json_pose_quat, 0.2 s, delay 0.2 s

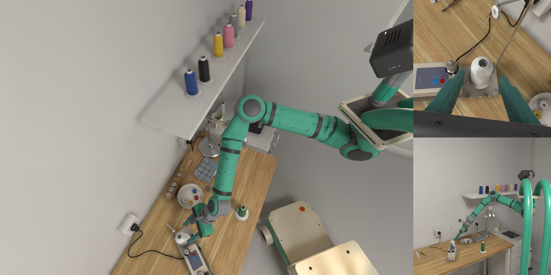R 46 735 150, 0 58 -81, 100 -1 0, 65. Camera -188 646 1187, 56 -13 -82, -32 -94 -7
{"arm": {"position": [0.046, 0.735, 0.150], "rotation": [0.215, -0.678, -0.669, -0.216], "gripper": 0.065}}

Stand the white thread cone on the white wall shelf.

{"arm": {"position": [0.046, 0.771, 0.101], "rotation": [0.218, -0.678, -0.667, -0.220]}}
